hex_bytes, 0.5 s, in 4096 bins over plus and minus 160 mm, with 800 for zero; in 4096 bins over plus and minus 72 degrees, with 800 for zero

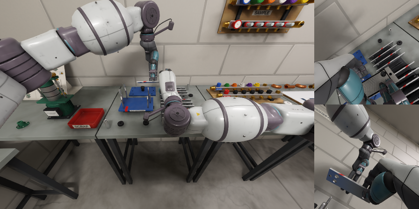R 32 226 485, -3 38 92, -1 -92 38, 0, tips 22 49 152, 29 68 154, 6 69 153. L -21 220 523, 1 86 -51, 0 -51 -86, 83, tips 22 -6 154, 30 -111 155, 6 -109 154. Base. Head -1 37. Camera 1230, 0 61 79, 100 0 0

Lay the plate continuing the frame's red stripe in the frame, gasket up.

800800800800800800FF580080080080080080080080080080C7F08AE81F80B8298F78017458017FF8B98008018AD801800800800800800
